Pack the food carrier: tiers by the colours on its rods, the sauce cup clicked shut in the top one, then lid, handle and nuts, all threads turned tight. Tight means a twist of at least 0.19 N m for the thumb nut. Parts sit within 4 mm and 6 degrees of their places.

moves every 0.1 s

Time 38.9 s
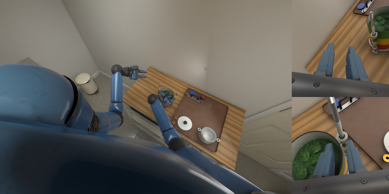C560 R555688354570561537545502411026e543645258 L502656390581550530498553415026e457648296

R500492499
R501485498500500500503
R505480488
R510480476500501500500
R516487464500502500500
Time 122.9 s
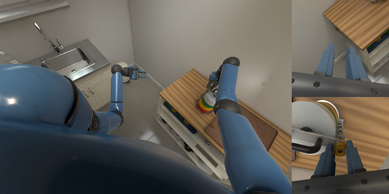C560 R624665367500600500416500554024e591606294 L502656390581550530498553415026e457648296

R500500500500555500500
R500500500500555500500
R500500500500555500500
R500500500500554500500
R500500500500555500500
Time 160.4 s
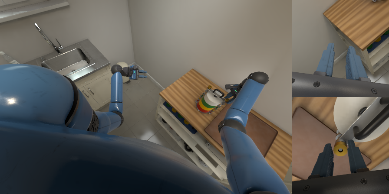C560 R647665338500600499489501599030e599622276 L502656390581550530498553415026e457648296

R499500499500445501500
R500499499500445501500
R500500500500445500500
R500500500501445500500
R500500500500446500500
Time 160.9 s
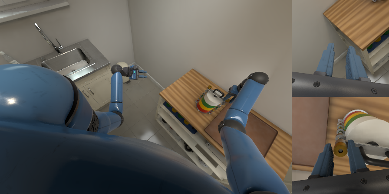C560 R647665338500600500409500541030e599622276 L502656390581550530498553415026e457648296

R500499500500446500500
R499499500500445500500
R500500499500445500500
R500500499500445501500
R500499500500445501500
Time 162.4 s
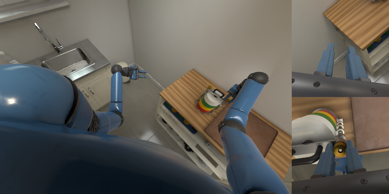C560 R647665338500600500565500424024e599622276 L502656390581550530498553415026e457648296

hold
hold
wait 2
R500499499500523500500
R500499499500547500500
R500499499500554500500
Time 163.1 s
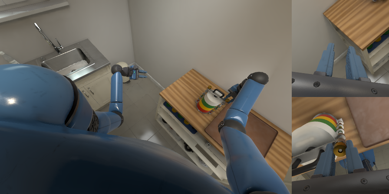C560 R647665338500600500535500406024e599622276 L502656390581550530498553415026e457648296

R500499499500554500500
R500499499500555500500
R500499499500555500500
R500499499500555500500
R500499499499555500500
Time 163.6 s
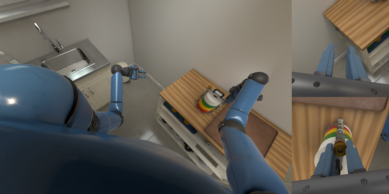C560 R647665338500600500437500423024e599622276 L502656390581550530498553415026e457648296

R500499499499555500500
R500499499500555500500
R500499499500555500500
R500499499499555500500
R500499499499555500500
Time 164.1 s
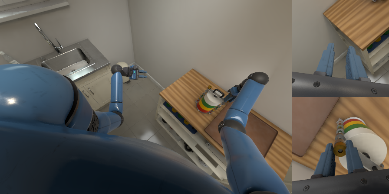C560 R647665338500600500401500516024e599622276 L502656390581550530498553415026e457648296

R500499499500555499500
R500499499500555499500
R500499499500555500500
R501499499500556500500
R501499499500556500500
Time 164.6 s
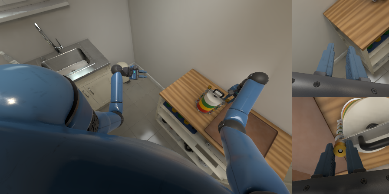C560 R647665338500600500464500593024e599622276 L502656390581550530498553415026e457648296

R501499499500555500500
R500499499499555499500
R500499499499556499500
R500499499500556500500
R500499499500556500500
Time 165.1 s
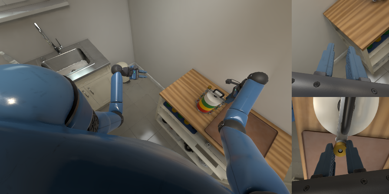C560 R647665338500600500563500578024e599622276 L502656390581550530498553415026e457648296

R500499499500556500500
R500499499500556500500
R500499499499552500500
R500499499499533500500
hold
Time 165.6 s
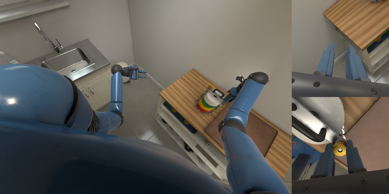C560 R647665338499600499600501500025e599622276 L502656390581550530498553415026e457648296

hold
hold
hold
R500499500500524499500
R500499500500544499500
R501499500500531500500
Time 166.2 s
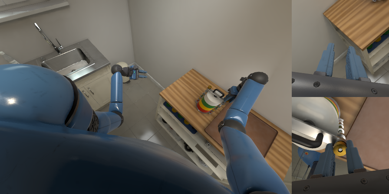C560 R647665338500600499594500467025e599622276 L502656390581550530498553415026e457648296

R501499500500512500500
hold
hold
R500499499500500500510
R500499499500500500506
hold
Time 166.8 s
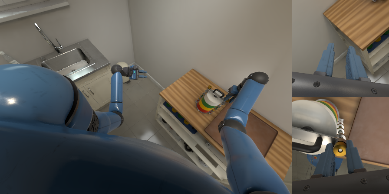C560 R647665338500600499591500458027e599622276 L502656390581550530498553415026e457648296

hold
R499498500
R500492501501500499500
R500484502502499498500
R497475501504490496500
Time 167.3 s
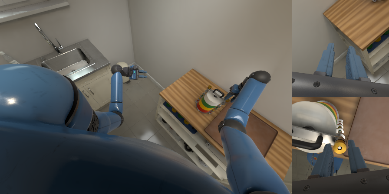C560 R647662338501600500590500457030e599622276 L502656390581550530498553415026e457648296

R494470501506479494500
R491476500506470493500
R489484500504464492500
R488489500503461491500
R487491500502461490500
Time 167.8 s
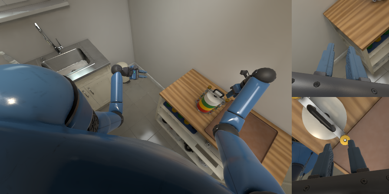C560 R642650339511598514598487514030e594628273 L502656390581550530498553415026e457648296

R488492500501461490500
R488492500500461490500
R489493502498460489500
R490494504497461489500
R492496506495461490500
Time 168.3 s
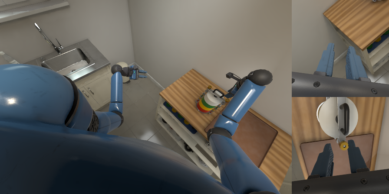C560 R636646340516596524558471576030e589633270 L502656390581550530498553415026e457648296

R494498509494461491500
R495500513493461492500
R495501515492461493500
R497502516492461493500
R497503517492461494500
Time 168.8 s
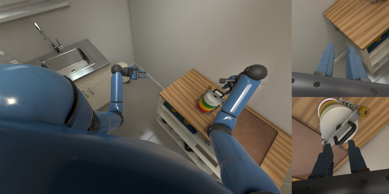C560 R633646346514596522493478597030e589629275 L502656390581550530498553415026e457648296

R497504518491461495500
R496504517491461496500
R495503516492461496500
R495503516493460497500
R494502515493460498500
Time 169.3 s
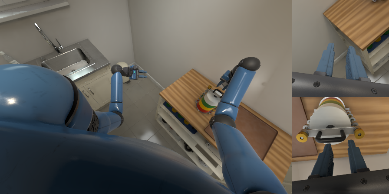C560 R631648356507599514421497562030e591620283 L502656390581550530498553415026e457648296

R494501514493460498500
R493501513493460498500
R492502512494460499500
R491502511495460500500
R491504510495461501500
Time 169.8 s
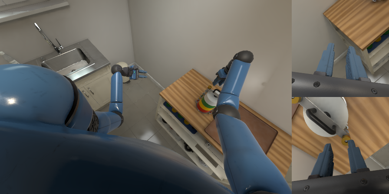C560 R626649363502600505401503490030e591611291 L502656390581550530498553415026e457648296

R492514508495465501500
R493524506496471501500
R496524503498483501500
R499518501500494500500
R500510500
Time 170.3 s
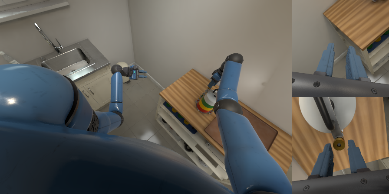C560 R624660366500600499414499449030e590606294 L502656390581550530498553415026e457648296

R500503499
R500499499500500500500
hold
hold
R500503501501500500500
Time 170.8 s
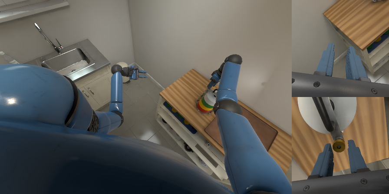C560 R624660366500600499414499449030e590606294 L502656390581550530498553415026e457648296

R501507502
R501509501
R501507500
R500504499
hold
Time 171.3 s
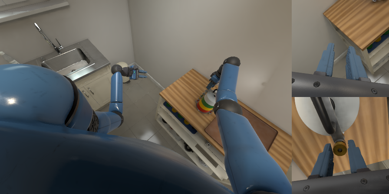C560 R624664367500600500414500449030e591606294 L502656390581550530498553415026e457648296

hold
R500500500500500500469
hold
hold
hold
R499499500
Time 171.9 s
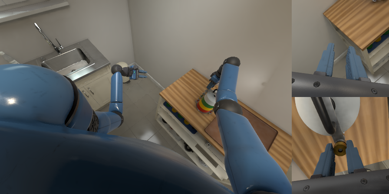C560 R624664367500600500414500449025e590606294 L502656390581550530498553415026e457648296

hold
hold
hold
R499499500500523500500
R499499500500546500500
R499499499500554500500
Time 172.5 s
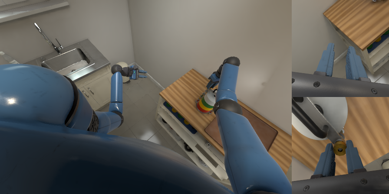C560 R624664367500600500400500490024e590606294 L502656390581550530498553415026e457648296

R499499499500555500500
R499499499500556500500
R499499499500556500500
R499499499500556500500
R499499499500556501500
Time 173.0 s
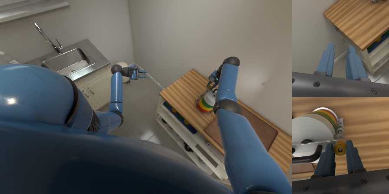C560 R624664367500600500442500581024e590606294 L502656390581550530498553415026e457648296

R498499499500556501500
R498499499500555500500
R499499499500556500500
R499499500500556500500
R499499500500556500500
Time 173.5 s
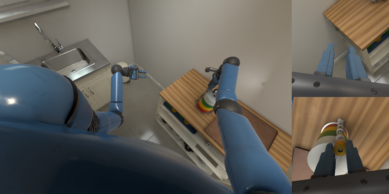C560 R624664367500600500540500592024e590606294 L502656390581550530498553415026e457648296

R499499500501553500500
R499499499500534500500
R500499499500512500500
hold
hold
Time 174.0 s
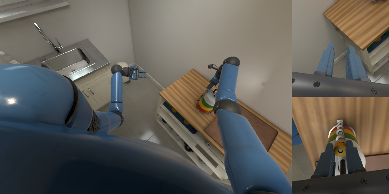C560 R624664367500600500573500568024e590606294 L502656390581550530498553415026e457648295

R500499499500523500500
R500499499500543500500
R500499498500532500500
R499499499500512500500
R499499499
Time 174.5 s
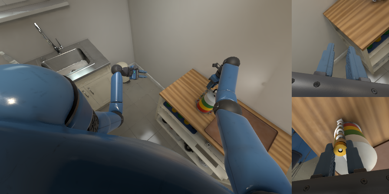C560 R624664367500600500594500533025e590607294 L502656390581550530498553415026e457648296

hold
R499499499500500500510
R499499499500500500506
hold
hold
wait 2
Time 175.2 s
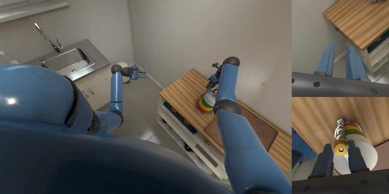C560 R624664367500600500594500533031e590607294 L502656390581550530498553415026e457648296

R500499500
R501494500
R501487500
R504476497502500499500
R508470491504500498529
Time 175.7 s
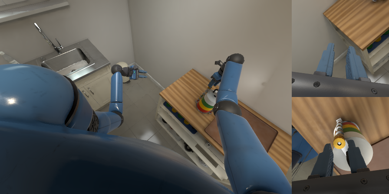C560 R625656366501600503594498533031e590608293 L502656390581550530498553415026e457648295

R512478481507500496500
R515489472510500495500
R515494464511500494500
R511492459511500493500
R506490458510500493500
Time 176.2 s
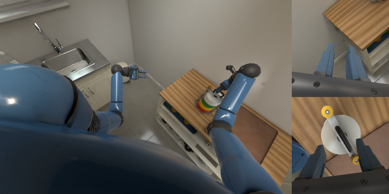C560 R632650349512597522593481531060e589627277 L502656390581550530498553415026e457648296

R501490460508500493500
R499492467505500494500
R499494478503500497500
R499497489502500499500
hold
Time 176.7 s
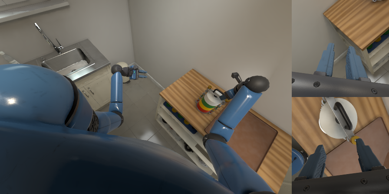C560 R632646336519593530592472529060e585638264 L502656390581550530498553415026e457648296

hold
R501500500
hold
hold
hold
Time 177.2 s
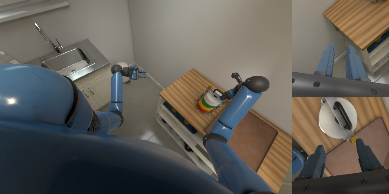C560 R632646336519594530592472529060e585638264 L502656390581550530498553415026e457648296

hold
hold
hold
hold
hold
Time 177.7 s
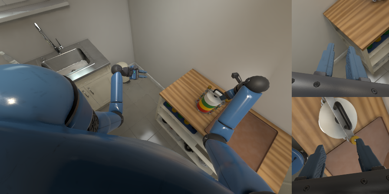C560 R632646336519594530592472529060e585638264 L502656390581550530498553415026e457648296

hold
hold
hold
hold
hold
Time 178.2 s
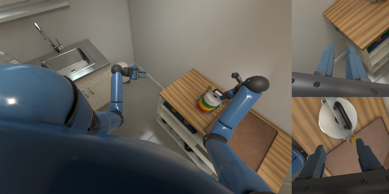C560 R632646336519594530592472529060e585638264 L502656390581550530498553415026e457648296

done
